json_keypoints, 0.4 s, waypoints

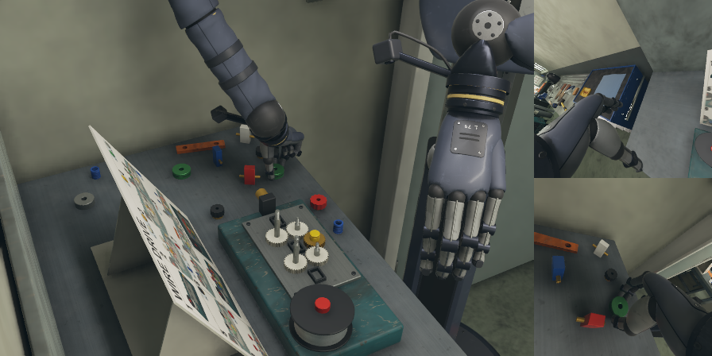R 6 -391 897, 0 0 -100, -100 8 0, 33, tips 15 22 124, 24 70 126, 6 70 125, -10 40 60, -21 40 54. L 503 -78 1239, 0 0 -100, -100 0 0, 96, tips 15 12 123, 21 -106 124, 4 -106 125, -13 -107 122, -28 -104 102. Camera 1074 -126 1739, -76 -20 -62, -26 97 0
{"right": {"points": [6.4, -391.1, 1017.5, 32.4, -392.9, 897.4, -20.1, -388.8, 897.5], "thumb": [15.3, 22.4, 124.5], "index": [24.1, 69.9, 125.6], "middle": [6.5, 70.0, 125.2], "ring": [-9.8, 40.2, 59.6], "little": [-21.2, 39.9, 54.1]}, "left": {"points": [502.7, -77.9, 1358.7, 444.7, -77.9, 1238.7, 560.7, -77.9, 1238.7], "thumb": [15.0, 12.0, 123.1], "index": [21.1, -105.6, 124.2], "middle": [4.0, -106.2, 125.3], "ring": [-12.6, -106.9, 121.5], "little": [-28.2, -104.4, 102.2]}}

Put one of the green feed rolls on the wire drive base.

{"right": {"points": [14.7, -387.3, 1058.6, 33.2, -388.6, 938.6, -4.2, -385.6, 938.7], "thumb": [16.3, 38.0, 120.9], "index": [23.2, 62.9, 123.6], "middle": [5.9, 62.9, 122.7], "ring": [-9.8, 41.5, 56.9], "little": [-21.3, 41.1, 51.1]}, "left": {"points": [502.8, -77.9, 1358.7, 444.8, -77.9, 1238.7, 560.8, -77.8, 1238.7]}}
